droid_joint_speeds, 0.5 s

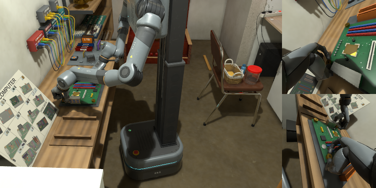R joints 3 42 -70 117 -15 -53 57, 342 -37 30, 1 -1 -100, 88 48 1, 4, tips 15 32 107, 25 62 108, 6 43 69, -13 40 61. L joints 24 37 -48 89 50 -43 -11, 558 106 30, 0 0 -100, -62 78 0, 5, tips 17 -32 107, 25 -63 108, 6 -44 72, -13 -40 64. Torso joints 763. Base. Camera 366 1248 872, -18 -78 -60, -97 23 0

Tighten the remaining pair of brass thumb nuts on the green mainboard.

[-0.39, -0.77, 0.21, -0.36, -0.71, -0.96, 1.01, 1.00, -0.005, -0.029, 0.017, 0.002, 0.026, 0.017, 0.000, 0.000, -0.008, 0.000, 0.002, -0.006, 0.61, -0.17, -0.14, -0.78, 1.42, -0.71, -2.24, 1.00, -0.003, 0.019, 0.011, 0.002, -0.016, 0.011, 0.000, 0.000, -0.008, 0.000, 0.000, -0.008, 0.001, 0.000, 0.000, 0.002]
